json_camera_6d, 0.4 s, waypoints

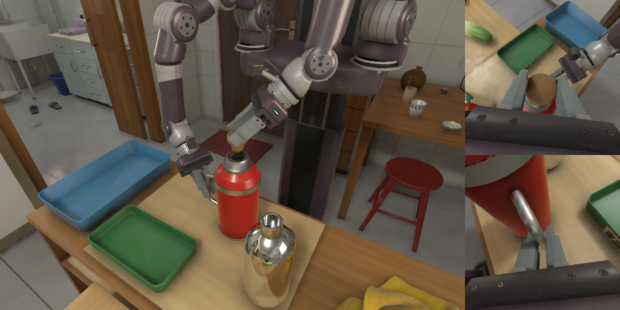R -66 105 780, 47 87 -11, -79 37 -48, 15. L 6 -49 612, -72 58 37, -4 -57 82, 45. Base. Camera 627, -2 -82 -57
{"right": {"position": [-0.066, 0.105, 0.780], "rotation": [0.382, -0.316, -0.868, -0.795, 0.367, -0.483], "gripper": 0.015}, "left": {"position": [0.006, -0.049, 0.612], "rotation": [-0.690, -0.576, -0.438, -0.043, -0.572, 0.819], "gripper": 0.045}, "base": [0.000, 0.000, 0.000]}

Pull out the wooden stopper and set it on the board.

{"right": {"position": [-0.066, 0.104, 0.780], "rotation": [0.382, -0.316, -0.868, -0.795, 0.366, -0.483], "gripper": 0.000}, "left": {"position": [0.126, -0.042, 0.611], "rotation": [-0.690, -0.576, -0.438, -0.043, -0.572, 0.819], "gripper": 0.036}, "base": [0.000, 0.000, 0.000]}
